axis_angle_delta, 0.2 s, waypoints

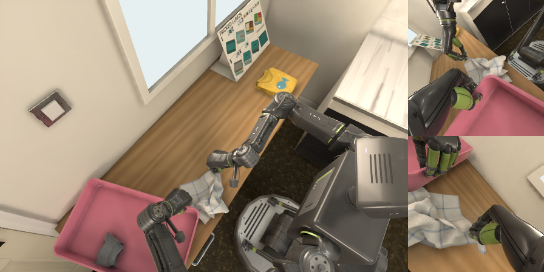R 448 89 76, 1 0 -100, 95 30 2, 0, tips 15 38 125, 22 49 125, 6 49 126, -13 47 122, -28 49 109. L 453 286 86, 0 -1 -100, 7 100 -1, 0, tips 19 -43 123, 19 -56 125, 4 -50 125, -11 -44 119, -27 -51 109. Base. Camera 275 387 980, 30 -39 -87, -80 -60 -1

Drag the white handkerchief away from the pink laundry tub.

right position: 0.0 0.0 0.0; rotation: -0.79 0.61 -0.01 0.1; gripper: 0.0; thumb: 0.4 3.9 -2.1; index: -0.3 -2.0 -1.0; middle: -0.1 -1.2 -0.7; ring: 0.0 0.0 0.0; little: 0.0 0.0 0.0
left position: 0.0 0.0 0.0; rotation: 0.95 0.30 0.08 0.1; thumb: -0.5 -2.6 -1.4; index: 0.0 2.4 -1.2; middle: 0.0 0.5 -0.3; ring: 0.1 0.3 -0.2; little: 0.1 -0.1 0.0
base: 0.0 0.0 0.0
